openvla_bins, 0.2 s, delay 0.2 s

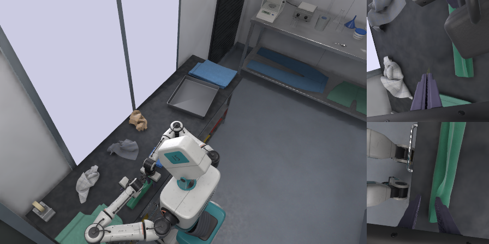R -210 414 1715, -4 63 78, -84 -44 32, 36. L -372 418 1579, -47 31 83, 69 71 13, 1. Base. Camera 1639, 6 -62 -78

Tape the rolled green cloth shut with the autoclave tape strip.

128 128 128 128 128 128 71 135 128 133 126 130 126 1 128 128 128
